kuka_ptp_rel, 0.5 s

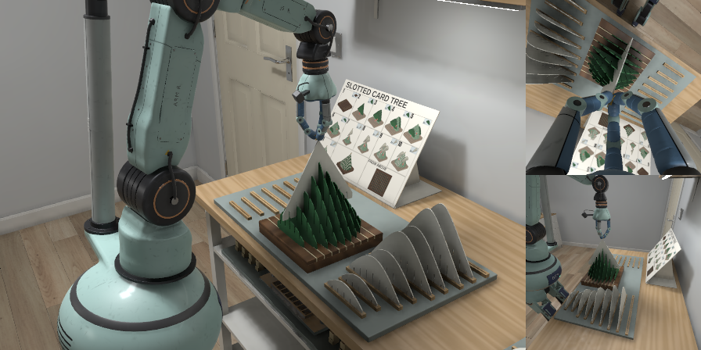R joints -10 3 105 -4 65 -78, 400 59 307, -1 -4 -100, 1 100 -4, 0, tips 0 -9 147, 5 4 146, -6 4 146. Torso joints 268. Base. Camera -313 -957 797, 43 79 -43, 86 -50 -5

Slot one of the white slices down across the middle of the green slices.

PTP_REL {A1 0.05, A2 2.47, A3 4.09, A4 -0.25, A5 -6.58, A6 -0.01}
